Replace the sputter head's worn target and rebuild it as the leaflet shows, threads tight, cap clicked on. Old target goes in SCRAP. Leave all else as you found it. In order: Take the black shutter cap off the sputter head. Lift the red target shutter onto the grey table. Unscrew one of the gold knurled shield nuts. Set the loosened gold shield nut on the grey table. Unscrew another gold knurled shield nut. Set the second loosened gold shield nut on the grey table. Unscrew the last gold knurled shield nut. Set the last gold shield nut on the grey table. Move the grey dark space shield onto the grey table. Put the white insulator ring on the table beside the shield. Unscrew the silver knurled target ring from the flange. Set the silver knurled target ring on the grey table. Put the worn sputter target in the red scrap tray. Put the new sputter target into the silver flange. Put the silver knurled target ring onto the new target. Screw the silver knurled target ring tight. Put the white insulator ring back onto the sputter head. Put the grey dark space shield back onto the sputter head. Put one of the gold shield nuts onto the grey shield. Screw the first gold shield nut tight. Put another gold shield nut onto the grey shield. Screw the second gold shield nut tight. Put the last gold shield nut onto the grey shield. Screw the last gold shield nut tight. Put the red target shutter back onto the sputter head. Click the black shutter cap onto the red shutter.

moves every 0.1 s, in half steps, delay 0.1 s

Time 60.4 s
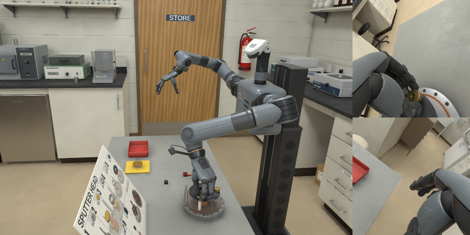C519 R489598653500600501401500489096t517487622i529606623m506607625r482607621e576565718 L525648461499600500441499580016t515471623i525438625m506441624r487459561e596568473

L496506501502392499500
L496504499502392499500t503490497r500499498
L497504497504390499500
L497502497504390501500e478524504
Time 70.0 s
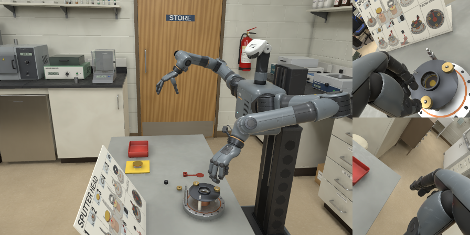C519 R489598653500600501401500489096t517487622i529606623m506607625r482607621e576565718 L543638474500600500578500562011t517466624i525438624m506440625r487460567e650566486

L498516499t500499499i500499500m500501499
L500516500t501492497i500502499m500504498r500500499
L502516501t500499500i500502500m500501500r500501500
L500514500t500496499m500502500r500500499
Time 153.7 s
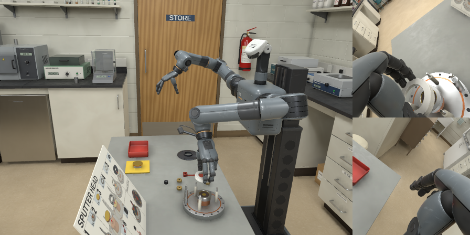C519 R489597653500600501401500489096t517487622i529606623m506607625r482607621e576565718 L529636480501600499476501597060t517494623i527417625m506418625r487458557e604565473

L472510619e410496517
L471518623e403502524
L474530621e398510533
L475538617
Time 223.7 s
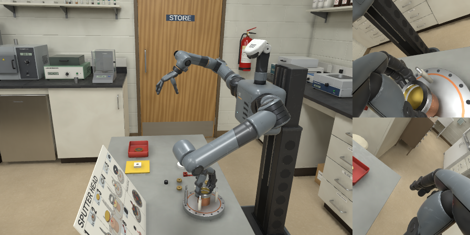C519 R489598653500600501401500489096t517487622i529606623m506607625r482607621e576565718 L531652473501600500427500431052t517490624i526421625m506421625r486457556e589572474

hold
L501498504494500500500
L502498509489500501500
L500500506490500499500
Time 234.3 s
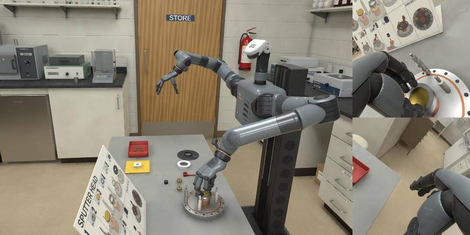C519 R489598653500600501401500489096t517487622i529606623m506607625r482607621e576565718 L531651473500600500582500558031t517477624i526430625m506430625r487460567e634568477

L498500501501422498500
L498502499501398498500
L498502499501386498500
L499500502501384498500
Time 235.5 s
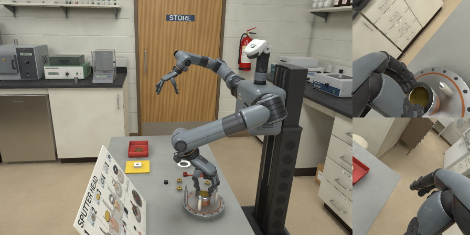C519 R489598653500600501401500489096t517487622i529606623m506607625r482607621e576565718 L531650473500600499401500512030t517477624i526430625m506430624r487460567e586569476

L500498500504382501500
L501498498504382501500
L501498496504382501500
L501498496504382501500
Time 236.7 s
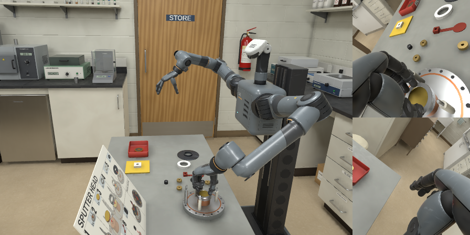C519 R489598653500600501401500489096t517487622i529606623m506607625r482607621e576565718 L531651474501600500587499450031t517477624i526430625m506430625r487460567e627565476

L500500500499422504500
L500506500499456502500
L500510500500488500500
L498510499500506500500
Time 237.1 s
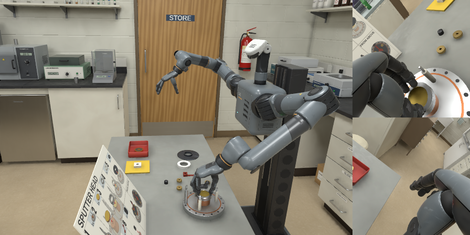C519 R489598653500600501401500489096t517487622i529606623m506607625r482607621e576565718 L531652474500600500599500485031t517477624i526430625m506430625r487460567e631561478

L498510499499520502500
L500510500499542502500
L501512498500566500500
L499512498500590500500
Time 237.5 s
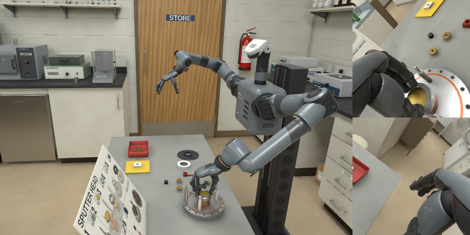C519 R489597654500600500401500489096t517487622i529606623m506607625r482607621e576565718 L531652474500600500593500463031t518477624i526430625m506430625r487460567e630563477

L499512498499604502500
L499510498499608502500t499499499
L498510499499610502500
L498510499499610502500t498499499e407522492
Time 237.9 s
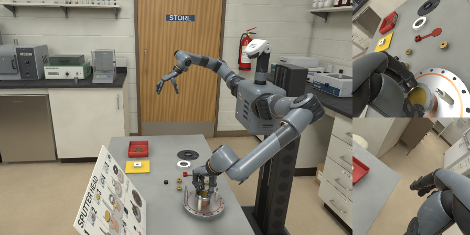C519 R489598653500600501401500489096t517487622i529606623m506607625r482607621e576565718 L531652474500600500543500410031t518477624i526430625m506430624r487460567e617567473

L499510502498610499500i500500499e405516499
L499510502496610499500t499498500
L499510502498608499500t499499500i500499500
L499510502498608499500t501494499i500502500m500503499r500500499
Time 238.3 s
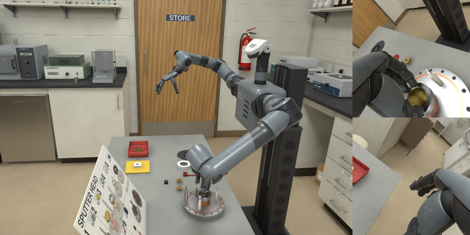C519 R489598653500600501401500489096t517487622i529606623m506607625r482607621e576565718 L531652473500600500464500407032t516478623i526431624m506430624r487460567e598571472

L499510504498610499500t501486497i500506499m500506498r500500497
L499510504500610500500t502479495i499509498m500509497e455496515
L498512501499610502500t500502501i500498501m500497501r500500499e467486514
L497510497499610502500r500500502
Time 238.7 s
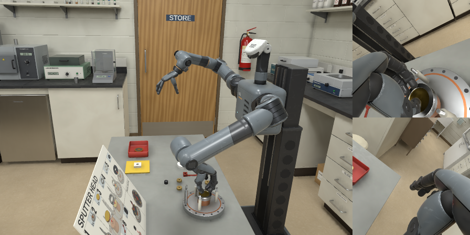C519 R489598654500600500401500489096t517487622i529606623m506607625r482607621e576565718 L531652474500600500408500461013t518464620i525433623m506437622r487460564e586571475

L497512497499610502500i500495502m500494502
L497512497499608502500
L499514496499610502500
L502514492499610502500m500496501
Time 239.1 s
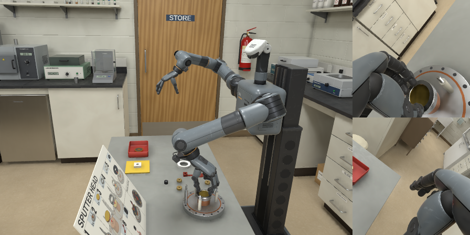C519 R489598654500600500401500489096t517487622i529606623m506607625r482607621e576565718 L530651474500600500408500539030t517476623i526428625m506433624r487460566e585568476

L500514494499610502500e552482491
L500514494500610500500e563486490
L499514496502610501500
L499514498502608501500i500498501
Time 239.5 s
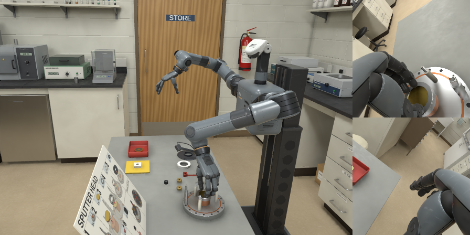C519 R489597654500600500401500489096t517487622i529606623m506607625r482607621e576565718 L531651473500600499465501594030t517476623i526430624m506430624r487460566e596564474

L499514498500608500500
L499514498500610500500
L499512498500608500500e607520512
L501512498500604500500i500497501
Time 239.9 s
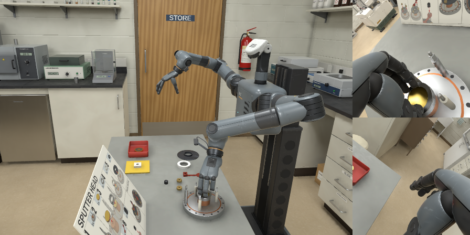C519 R489597653500600500401500489096t517487622i529606623m506607625r482607621e576565718 L531651473499600500543500590030t516477623i526431625m506430624r487460566e618566474

L500510500500594500500
L499500498498560499500
L499492496e512490507
L499492498500504500500e505492503
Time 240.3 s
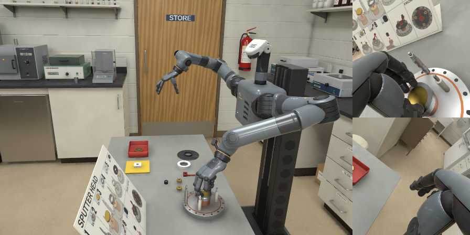C519 R489598653500600501401500489096t517487622i529606623m506607625r482607621e576565718 L530651473500600500584500555031t517476623i526428626m506430625r487460566e633567477

Li500501499
hold
Li500501499
hold
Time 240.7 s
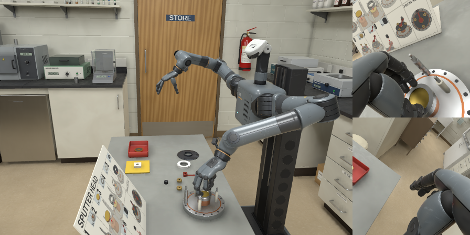C519 R489597654500600501401500489096t517487622i529606623m506607625r482607621e576565718 L530651473500600500584500554031t517476623i526429625m506430625r487460566e634567477

L500500500
L502500501500488500500
L501500502501466498500
L499502502501438498500
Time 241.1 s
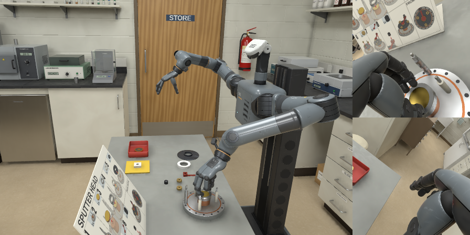C519 R489597653500600501401500489096t517487622i529606623m506607625r482607621e576565718 L531651473500600500580500560030t517476623i526430625m506430625r487460566e633567477

L498502501502408499500
L498502499501390498500
L498502499501384498500
L500500500501382498500
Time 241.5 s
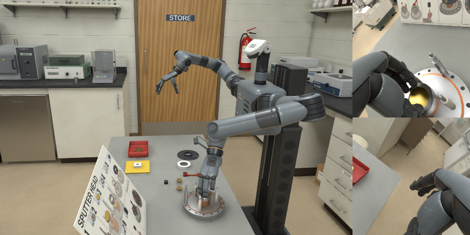C519 R489598653500600501401500489096t517487622i529606623m506607625r482607621e576565718 L530651473499600501523499597031t517476623i526430625m506430625r487460566e619566474

L501500502501380496500e387496505
L501500502501380496500
L497498503501380496500
L501502504503380497500
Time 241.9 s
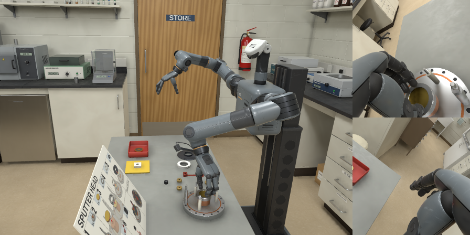C519 R489598653500600501401500489096t517487622i529606623m506607625r482607621e576565718 L531650473499600500430499571031t517476623i526430625m506430625r487460566e592566475

L499500502503382497500
L500500500503382497500
L502500501502382499500
L502498499502380501500e503514495
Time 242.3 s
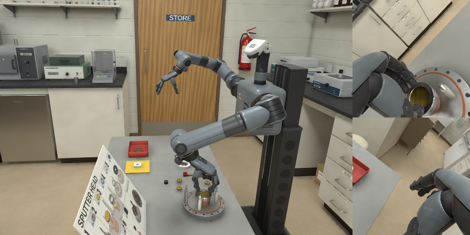C519 R489598653500600501401500489096t517487622i529606623m506607625r482607621e576565718 L531651474500600500400500491030t517476623i526430625m506430624r487460566e585571475

L501498498502380501500
L501498498502380501500
L501498496504382501500
L501498496504382501500
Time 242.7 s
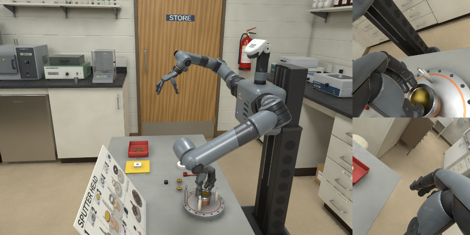C519 R489598653500600501401500489096t517487622i529606623m506607625r482607621e576565718 L531651474500600499436499424031t517476624i526430625m506430625r487460566e589572474

L501498496502380501500
L501498498502380501500
L501500498503380503500
L501500498501380502500
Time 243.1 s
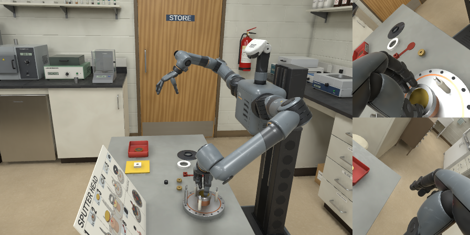C519 R489598653500600501401500489096t517487622i529606623m506607625r482607621e576565718 L531651474501600500518499402031t517476624i526430625m506430625r487460566e606570472

L501500498501380502500e601478519
L501500498501386502500
L500500500501398502500
L502500501501410502500
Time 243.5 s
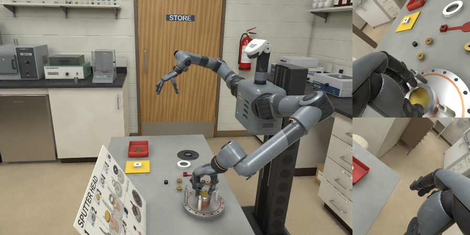C519 R489598653500600501401500489096t517487622i529606623m506607625r482607621e576565718 L531651474501600500587499450031t517476624i526430625m506430625r487460566e626565475

L500502500501438502500
L500508500499474502500
L498512499499500502500
L500512500500510500500
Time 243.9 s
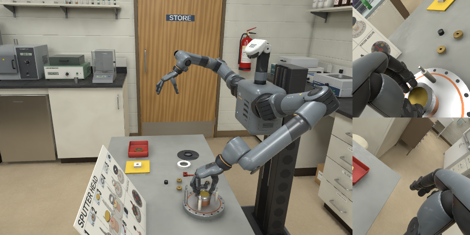C519 R489598653500600501401500489096t517487622i529606623m506607625r482607621e576565718 L531652474500600500599500484031t517477623i526430625m506430625r487460566e631561478

L500510500500530500500
L501510498500554500500
L499512498498578499500t499500500
L499510498498598501500
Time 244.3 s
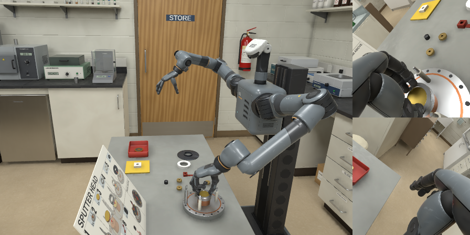C519 R489598654500600500401500489096t517487622i529606623m506607625r482607621e576565718 L531652474500600500590500457030t518476623i526430625m506430625r487460566e629564477

L499510498499608502500t498501500
L498510499499610502500t498501501
L498508499499610502500
L500508500500610500500t497501501
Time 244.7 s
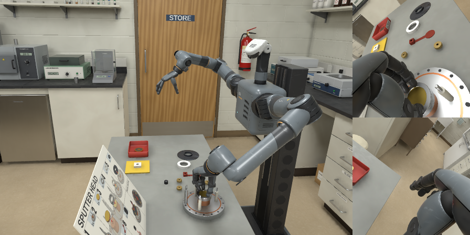C519 R489598653500600501401500489096t517487622i529606623m506607625r482607621e576565718 L531652474500600499533500406029t518476623i526430624m506431624r487460566e614568473

L499510502500610500500
L498510501500610500500e415514508
L498510501500610500500
L498512501499608498500
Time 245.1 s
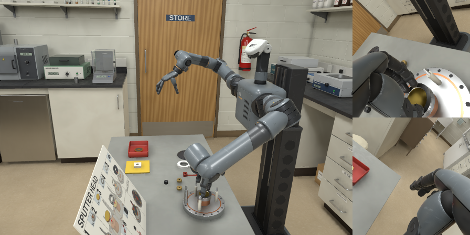C519 R489597653500600501401500489096t517487622i529606623m506607625r482607621e576565718 L531652473499600499455499411031t516477624i526430624m506430625r487460566e596572472

L497512503499610498500
L497512503500610500500t499500499
L497512503500610500500t499499499e474486512
L499514504500610500500i500500501
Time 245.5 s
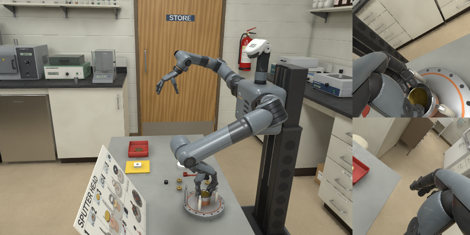C519 R489598653500600501401500489096t517487622i529606623m506607625r482607621e576565718 L531652473499600500405499470031t516477624i526430624m506430624r487460566e586572475

L498514499500610500500t501500500
L499514498500610500500t501500500
L500516492500610500500
L500514492501610502500i499506499m500495501
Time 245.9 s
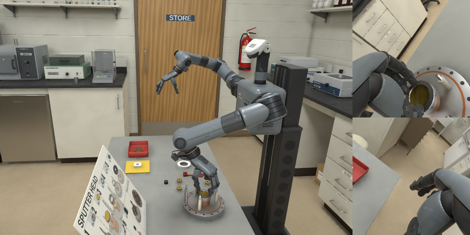C519 R489598654500600500401500489096t517487622i529606623m506607625r482607621e576565718 L531651474501600499413501549032t517477623i526426625m506432624r487460566e586568476

L500514494501610502500m500499500
L499514498502610501500i500504500
L498514499502608501500
L498514499502608501500
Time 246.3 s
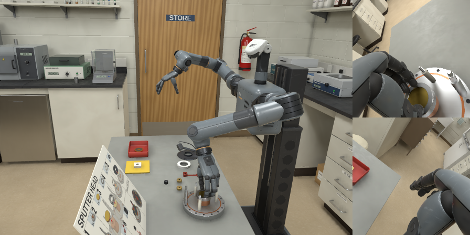C519 R489598654500600500401500489096t517487622i529606623m506607625r482607621e576565718 L531652473499600499474501597031t516477623i526429625m506430624r487460566e599565474

L500512500501610498500
L502512501501610498500e607512510
L502512501500606500500e599516516
L501512502500602500500t501499501
